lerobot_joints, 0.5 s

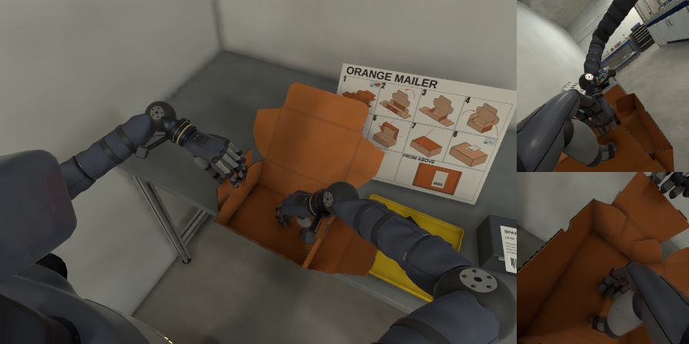R joints 80 27 -108 84 -70 35 136, 521 -20 877, 1 0 -100, 8 100 0, 35, tips 14 22 124, 21 72 125, 4 73 125, -13 74 122, -28 76 110. L joints 37 45 -33 96 116 -72 -65, 482 139 1023, -1 -50 -87, 1 87 -50, 39, tips 14 -20 124, 21 -74 126, 4 -74 125, -13 -75 122, -27 -77 109. Torso joints 754. Base. Camera 111 -223 1675, 51 37 -78, 51 -86 -7
{"right_j1.pos": 80.1, "right_j2.pos": 27.2, "right_j3.pos": -108.2, "right_j4.pos": 83.7, "right_j5.pos": -70.3, "right_j6.pos": 35.4, "right_j7.pos": 136.0, "right_grip.pos": 37, "right_thumb_x.pos": 13.6, "right_thumb_y.pos": 22.2, "right_thumb_z.pos": 123.7, "right_index_x.pos": 20.8, "right_index_y.pos": 72.0, "right_index_z.pos": 124.6, "right_middle_x.pos": 4.1, "right_middle_y.pos": 73.0, "right_middle_z.pos": 124.7, "right_ring_x.pos": -12.9, "right_ring_y.pos": 74.2, "right_ring_z.pos": 121.7, "right_little_x.pos": -27.8, "right_little_y.pos": 76.4, "right_little_z.pos": 109.7, "left_j1.pos": 36.8, "left_j2.pos": 45.4, "left_j3.pos": -32.9, "left_j4.pos": 95.6, "left_j5.pos": 115.8, "left_j6.pos": -72.4, "left_j7.pos": -65.2, "left_grip.pos": 41, "left_thumb_x.pos": 14.4, "left_thumb_y.pos": -20.0, "left_thumb_z.pos": 124.0, "left_index_x.pos": 21.0, "left_index_y.pos": -74.0, "left_index_z.pos": 125.5, "left_middle_x.pos": 3.9, "left_middle_y.pos": -74.3, "left_middle_z.pos": 125.0, "left_ring_x.pos": -12.5, "left_ring_y.pos": -74.8, "left_ring_z.pos": 121.5, "left_little_x.pos": -27.3, "left_little_y.pos": -77.3, "left_little_z.pos": 109.5, "t1.pos": 754.4, "forward.pos": 0.0, "left.pos": 0.0, "turn_left.pos": 0.0}

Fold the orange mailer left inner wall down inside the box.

{"right_j1.pos": 78.3, "right_j2.pos": 27.2, "right_j3.pos": -107.8, "right_j4.pos": 82.5, "right_j5.pos": -69.6, "right_j6.pos": 35.2, "right_j7.pos": 134.0, "right_grip.pos": 39, "right_thumb_x.pos": 15.4, "right_thumb_y.pos": 20.6, "right_thumb_z.pos": 124.6, "right_index_x.pos": 20.6, "right_index_y.pos": 72.8, "right_index_z.pos": 125.6, "right_middle_x.pos": 4.1, "right_middle_y.pos": 72.5, "right_middle_z.pos": 124.9, "right_ring_x.pos": -12.9, "right_ring_y.pos": 74.2, "right_ring_z.pos": 121.7, "right_little_x.pos": -27.8, "right_little_y.pos": 76.6, "right_little_z.pos": 109.7, "left_j1.pos": 23.5, "left_j2.pos": 51.6, "left_j3.pos": -21.9, "left_j4.pos": 89.0, "left_j5.pos": 125.2, "left_j6.pos": -73.0, "left_j7.pos": -78.3, "left_grip.pos": 40, "left_thumb_x.pos": 15.4, "left_thumb_y.pos": -20.2, "left_thumb_z.pos": 124.0, "left_index_x.pos": 21.0, "left_index_y.pos": -74.5, "left_index_z.pos": 125.5, "left_middle_x.pos": 3.9, "left_middle_y.pos": -74.9, "left_middle_z.pos": 125.3, "left_ring_x.pos": -12.5, "left_ring_y.pos": -74.7, "left_ring_z.pos": 121.5, "left_little_x.pos": -27.2, "left_little_y.pos": -77.2, "left_little_z.pos": 109.5, "t1.pos": 753.6, "forward.pos": 0.0, "left.pos": 0.0, "turn_left.pos": 0.0}
